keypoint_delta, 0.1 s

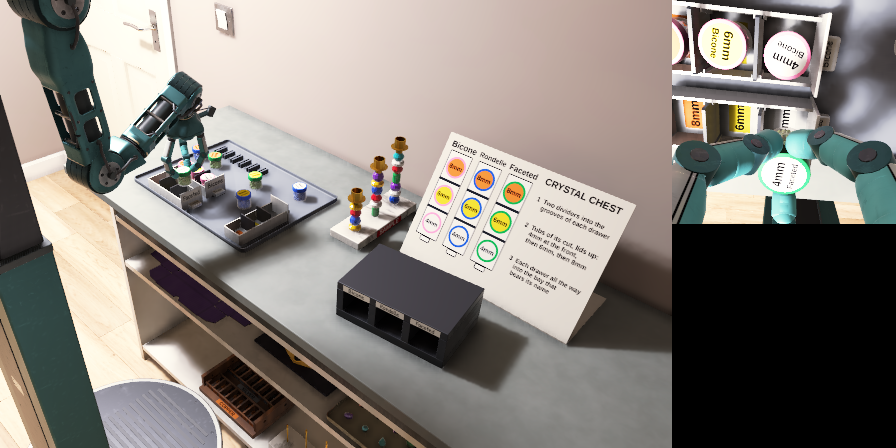R -346 777 1352, 0 100 0, 39 0 -92, 26, tips 0 -10 152, 9 5 151, -37 21 152. Base. Camera 1728, 2 57 82, 100 -3 0

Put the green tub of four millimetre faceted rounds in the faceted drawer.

R500503500506500486494500514t500502500i497498498m510494498 B500500500
